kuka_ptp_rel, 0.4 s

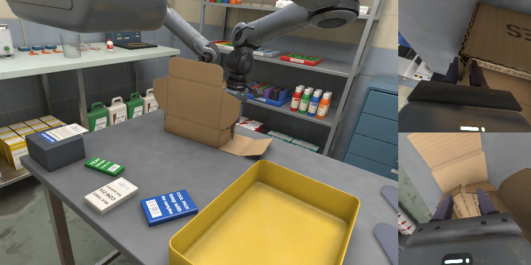R joints 78 24 -107 93 -68 -12 68, 444 -106 83, 0 0 -100, -100 -1 0, 56. L joints 76 3 -127 56 -76 35 -31, 394 122 41, -58 7 -81, 9 -98 -15, 27. Torso joints 528. Base. Camera -306 -511 451, 73 52 -45, 61 -79 7

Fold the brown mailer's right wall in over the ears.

R: PTP_REL {A1 -0.04, A2 0.04, A3 -0.03, A4 0.05, A5 0.02, A6 -0.04, A7 0.00}
R: GRIP(56.5)
L: PTP_REL {A1 0.14, A2 2.29, A3 1.69, A4 2.40, A5 1.46, A6 -1.23, A7 0.27}
L: GRIP(6.6)
